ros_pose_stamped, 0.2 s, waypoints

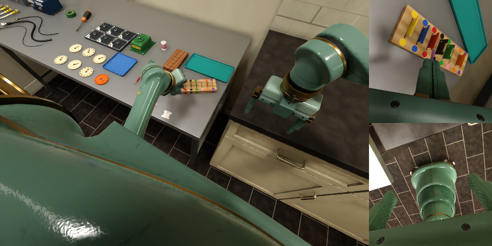R 405 -47 219, 0 0 -100, 0 -100 0, 110. L 473 295 87, 65 -1 -76, 61 -58 53, 0. Camera 91 34 606, 40 25 -88, 53 -85 0
right_pose: {position: {x: 0.4050, y: -0.0473, z: 0.2191}, orientation: {x: 1.000, y: 0.000, z: 0.000, w: 0.001}}
right_gripper: {position: 0.1100}
left_pose: {position: {x: 0.4728, y: 0.2950, z: 0.0871}, orientation: {x: 0.834, y: 0.428, z: 0.309, w: 0.162}}
left_gripper: {position: 0.0002}

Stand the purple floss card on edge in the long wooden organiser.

right_pose: {position: {x: 0.4049, y: -0.0473, z: 0.2191}, orientation: {x: 1.000, y: 0.000, z: 0.000, w: 0.000}}
left_pose: {position: {x: 0.5179, y: 0.2560, z: 0.0943}, orientation: {x: 0.882, y: 0.383, z: 0.259, w: 0.088}}
left_gripper: {position: 0.0000}
